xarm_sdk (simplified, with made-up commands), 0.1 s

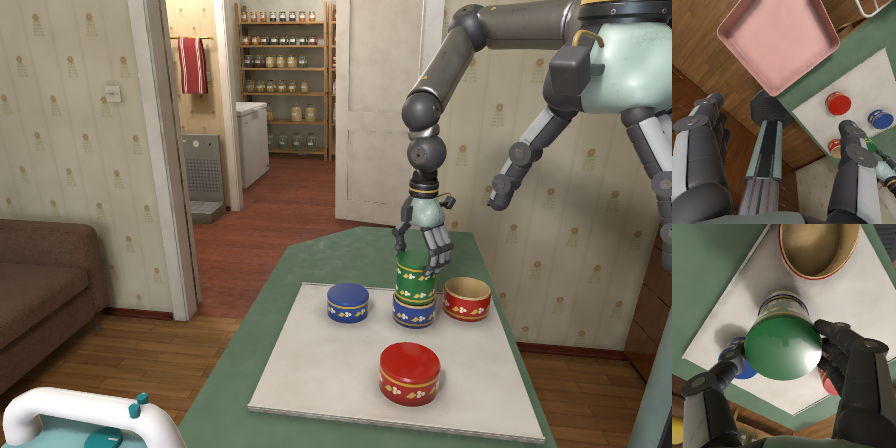R 250 -502 154, 1 0 -100, -1 100 0, 80, tips 0 -50 144, 23 41 147, 0 48 147, -23 42 146. L 554 -85 441, 0 0 -100, 0 -100 0, 126, tips 0 76 145, 23 -74 147, 0 -74 147, -23 -74 147. Base. Camera 932 54 564, -59 -73 -36, -78 63 0
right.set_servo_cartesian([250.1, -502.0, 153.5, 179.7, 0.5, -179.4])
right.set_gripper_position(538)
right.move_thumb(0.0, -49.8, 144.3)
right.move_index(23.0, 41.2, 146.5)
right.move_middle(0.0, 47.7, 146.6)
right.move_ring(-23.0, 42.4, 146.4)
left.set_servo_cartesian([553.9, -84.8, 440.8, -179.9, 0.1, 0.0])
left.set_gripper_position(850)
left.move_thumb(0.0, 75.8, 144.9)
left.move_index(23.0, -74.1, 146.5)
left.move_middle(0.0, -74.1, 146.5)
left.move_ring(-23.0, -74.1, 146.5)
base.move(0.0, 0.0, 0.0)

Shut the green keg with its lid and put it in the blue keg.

right.set_servo_cartesian([249.2, -501.6, 133.5, 179.8, 0.5, -179.4])
right.set_gripper_position(437)
right.move_thumb(0.0, -22.8, 141.4)
right.move_index(23.0, 27.9, 145.0)
right.move_middle(0.0, 33.4, 146.3)
right.move_ring(-23.0, 27.7, 144.6)
left.set_servo_cartesian([553.9, -84.7, 440.7, -179.9, 0.1, 0.0])
base.move(0.0, -0.1, 0.0)
